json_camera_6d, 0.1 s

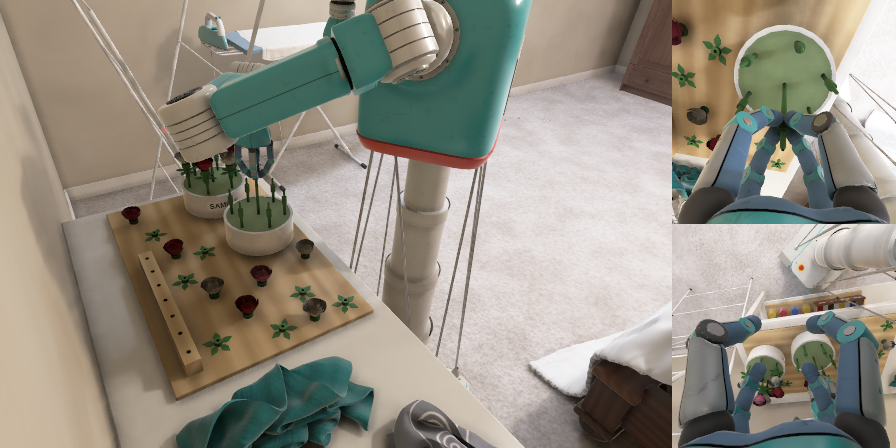R 9 -373 1132, -4 81 58, -37 53 -76, 60, tips 0 -37 123, 36 0 123, 0 36 123, -36 0 123. L -185 -118 1064, -3 83 56, -5 -56 83, 6, tips 0 10 123, 10 0 123, 0 -10 123, -10 0 123. Base. Camera 723, 4 -81 -58
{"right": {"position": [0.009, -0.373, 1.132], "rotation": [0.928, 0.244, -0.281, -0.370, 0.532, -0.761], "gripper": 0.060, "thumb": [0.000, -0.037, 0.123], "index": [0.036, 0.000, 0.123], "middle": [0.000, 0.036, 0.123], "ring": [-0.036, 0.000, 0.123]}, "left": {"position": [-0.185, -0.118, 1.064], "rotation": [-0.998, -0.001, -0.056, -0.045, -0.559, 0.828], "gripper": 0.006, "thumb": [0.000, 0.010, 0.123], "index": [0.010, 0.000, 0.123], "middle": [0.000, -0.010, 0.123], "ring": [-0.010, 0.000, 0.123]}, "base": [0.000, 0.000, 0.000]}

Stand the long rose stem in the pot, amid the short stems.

{"right": {"position": [0.009, -0.373, 1.132], "rotation": [0.928, 0.244, -0.281, -0.370, 0.532, -0.761], "gripper": 0.060, "thumb": [0.000, -0.037, 0.123], "index": [0.037, 0.000, 0.123], "middle": [0.000, 0.037, 0.123], "ring": [-0.037, 0.000, 0.123]}, "left": {"position": [-0.186, -0.106, 1.072], "rotation": [-0.998, -0.002, -0.057, -0.046, -0.559, 0.828], "gripper": 0.000, "thumb": [0.000, -0.002, 0.117], "index": [-0.005, 0.000, 0.114], "middle": [0.000, 0.007, 0.113], "ring": [0.005, 0.000, 0.114]}, "base": [0.000, 0.000, 0.000]}
